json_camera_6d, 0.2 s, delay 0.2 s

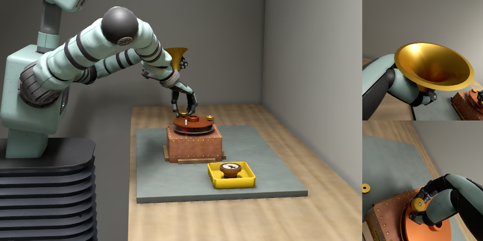R 7 -23 1635, 1 97 25, 87 -13 48, 25, tips 12 21 104, 20 59 105, 5 58 105. L -20 -211 1978, 9 53 -84, -100 3 -8, 28, tips 12 -19 104, 20 -58 105, 5 -60 105. Base. Camera 1363, -1 -97 -25
{"right": {"position": [0.007, -0.023, 1.635], "rotation": [-0.499, -0.208, 0.841, 0.866, -0.133, 0.482], "gripper": 0.025, "thumb": [0.012, 0.021, 0.104], "index": [0.020, 0.059, 0.105], "middle": [0.005, 0.058, 0.105]}, "left": {"position": [-0.020, -0.211, 1.978], "rotation": [0.016, -0.845, -0.534, -0.996, 0.034, -0.083], "gripper": 0.028, "thumb": [0.012, -0.019, 0.104], "index": [0.020, -0.058, 0.105], "middle": [0.005, -0.060, 0.105]}, "base": [0.000, 0.000, 0.000]}

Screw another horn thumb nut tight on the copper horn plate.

{"right": {"position": [0.007, -0.024, 1.636], "rotation": [-0.140, -0.241, 0.960, 0.990, -0.039, 0.135], "gripper": 0.018, "thumb": [0.013, 0.027, 0.103], "index": [0.020, 0.056, 0.105], "middle": [0.005, 0.055, 0.105]}, "left": {"position": [-0.020, -0.211, 1.979], "rotation": [0.017, -0.845, -0.534, -0.996, 0.033, -0.083], "gripper": 0.013, "thumb": [0.014, -0.032, 0.102], "index": [0.019, -0.051, 0.104], "middle": [0.006, -0.053, 0.103]}, "base": [0.000, 0.000, 0.000]}
